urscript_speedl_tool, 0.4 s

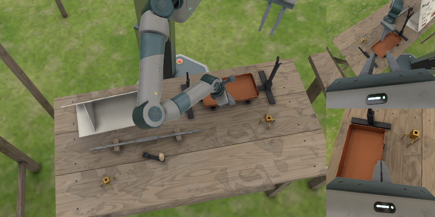R 263 1439 734, 50 86 9, 17 1 -99, 3. L 397 1165 946, -31 78 -55, -90 -5 43, 42. Base. Camera 1492, -5 90 44, 100 5 0

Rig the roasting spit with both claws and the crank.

speedl(in_tool([-0.024, 0.000, 0.040, 0.00, 0.00, 0.00]), a=5) # right
rq_move(254) # right
speedl(in_tool([0.000, 0.000, 0.000, 0.00, 0.00, 0.00]), a=5) # left
rq_move(170) # left
set_base([0.000, 0.000, 0.000])
